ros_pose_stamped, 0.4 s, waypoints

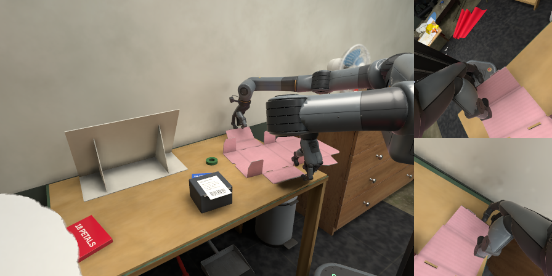R 689 -350 68, -29 26 -92, 68 -62 -39, 22, tips 17 20 108, 26 73 108, 6 44 75, -13 40 67. L 349 -35 67, 30 -27 -91, 67 -62 41, 23, tips 17 -20 107, 27 -75 109, 6 -44 75, -13 -40 67. Base. Camera 292 859 592, 40 -82 -41, -90 -43 -3
right_pose: {position: {x: 0.6892, y: -0.3495, z: 0.0677}, orientation: {x: -0.897, y: -0.394, z: 0.084, w: 0.183}}
right_gripper: {position: 0.0217}
right_thumb: {thumb_x: 0.0175, thumb_y: 0.0204, thumb_z: 0.1078}
right_index: {index_x: 0.0264, index_y: 0.0733, index_z: 0.1084}
right_middle: {middle_x: 0.0056, middle_y: 0.0438, middle_z: 0.0750}
right_ring: {ring_x: -0.0131, ring_y: 0.0403, ring_z: 0.0671}
left_pose: {position: {x: 0.3486, y: -0.0355, z: 0.0666}, orientation: {x: 0.895, y: 0.395, z: 0.086, w: 0.190}}
left_gripper: {position: 0.0227}
left_thumb: {thumb_x: 0.0173, thumb_y: -0.0201, thumb_z: 0.1072}
left_index: {index_x: 0.0265, index_y: -0.0748, index_z: 0.1090}
left_middle: {middle_x: 0.0056, middle_y: -0.0439, middle_z: 0.0748}
left_ring: {ring_x: -0.0131, ring_y: -0.0404, ring_z: 0.0669}
base: {forward: 0.0000, left: 0.0000, turn_left: 0.000}

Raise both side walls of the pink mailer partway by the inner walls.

right_pose: {position: {x: 0.6622, y: -0.3253, z: 0.0780}, orientation: {x: -0.895, y: -0.393, z: 0.090, w: 0.191}}
right_gripper: {position: 0.0184}
right_thumb: {thumb_x: 0.0173, thumb_y: 0.0203, thumb_z: 0.1082}
right_index: {index_x: 0.0257, index_y: 0.0664, index_z: 0.1073}
right_middle: {middle_x: 0.0056, middle_y: 0.0438, middle_z: 0.0751}
right_ring: {ring_x: -0.0130, ring_y: 0.0406, ring_z: 0.0664}
left_pose: {position: {x: 0.3770, y: -0.0604, z: 0.0826}, orientation: {x: 0.895, y: 0.394, z: 0.086, w: 0.192}}
left_gripper: {position: 0.0190}
left_thumb: {thumb_x: 0.0173, thumb_y: -0.0203, thumb_z: 0.1072}
left_index: {index_x: 0.0255, index_y: -0.0672, index_z: 0.1083}
left_middle: {middle_x: 0.0056, middle_y: -0.0439, middle_z: 0.0749}
left_ring: {ring_x: -0.0131, ring_y: -0.0404, ring_z: 0.0670}
base: {forward: 0.0000, left: 0.0000, turn_left: -0.001}
